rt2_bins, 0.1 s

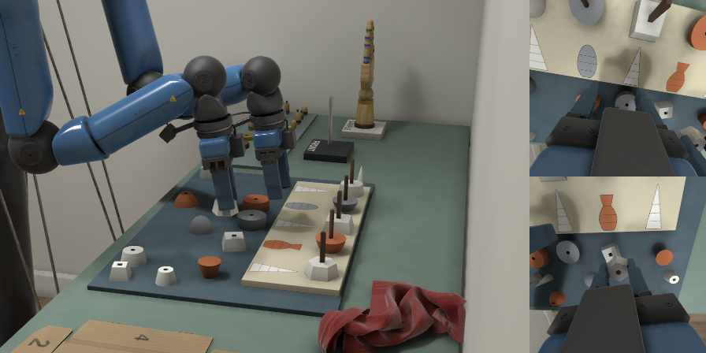R 432 -131 871, 17 3 -99, 15 -99 -1, 36. L 495 29 845, 17 0 -98, 0 -100 0, 68. Base. Camera 789 -1463 1382, -20 93 -32, 98 22 1

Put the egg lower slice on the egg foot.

0 146 120 131 127 128 124 174 120 122 129 128 128 128 71 128 128 128
